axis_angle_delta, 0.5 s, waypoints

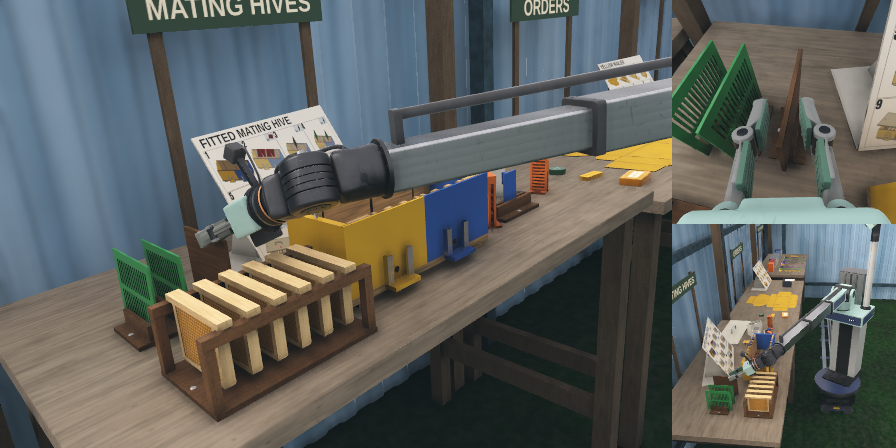R 1229 -115 137, 59 -69 -42, -76 -65 0, 30. Camera 1206 748 408, -19 -93 -31, -97 23 -10

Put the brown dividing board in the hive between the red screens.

position: 0.0 0.0 0.0; gripper: 0.0
